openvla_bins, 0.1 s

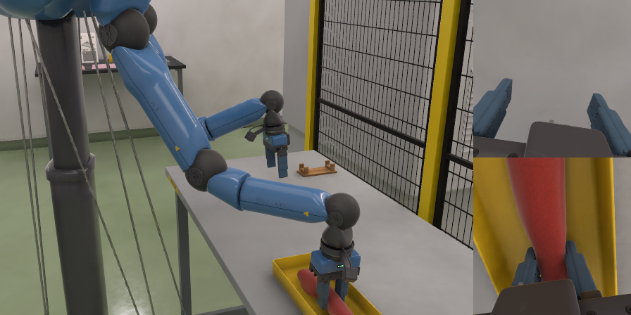R 207 313 1139, -2 92 40, 95 -11 29, 32. L 132 36 1690, 10 93 35, 30 30 -91, 94. Base. Camera 687, -1 -95 -32

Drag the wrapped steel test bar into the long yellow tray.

128 128 128 128 128 128 131 128 128 128 128 128 128 254 128 128 128
